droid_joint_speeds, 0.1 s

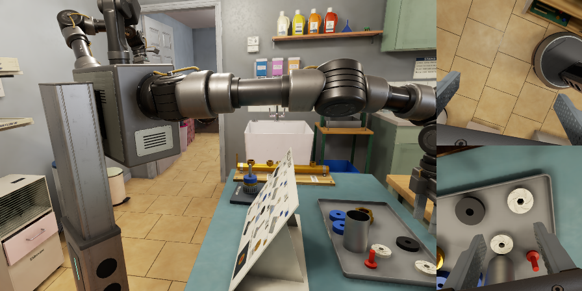R joints 100 62 -131 37 -74 29 -59, 434 -755 126, -1 1 -100, -80 -60 0, 56. L joints 4 136 15 115 -65 50 90, 377 434 462, 14 -14 -98, -72 -70 0, 110. Torso joints 808. Base. Camera -309 -820 490, 66 71 -27, 73 -69 -3

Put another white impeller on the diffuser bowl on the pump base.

[-0.66, -0.11, 0.01, -0.35, 0.51, 0.39, 0.11, 0.49, 0.01, -0.01, -0.01, 0.00, 0.00, 0.00, -0.01, 0.00, 0.000, 0.000, 0.000, 0.00]
